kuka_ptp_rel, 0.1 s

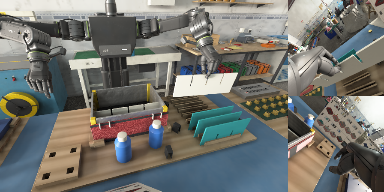R joints 115 74 -116 123 65 -62 56, 493 -296 206, -1 0 -100, 100 -1 -1, 14, tips 13 21 105, 13 57 105, 5 36 62, -8 34 56, -18 33 50. L joints 120 61 -119 101 71 -57 55, 590 315 253, 7 0 -100, -99 -12 -7, 0, tips 13 -32 104, 15 -44 105, 5 -37 53, -8 -34 48, -18 -33 44. Torso joints 730. Base. Camera 1034 -86 482, -82 25 -52, 28 96 1

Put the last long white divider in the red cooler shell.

R: GRIP(13.7)
L: PTP_REL {A1 0.47, A2 -1.74, A3 0.01, A4 2.85, A5 -1.18, A6 -1.73, A7 4.43}
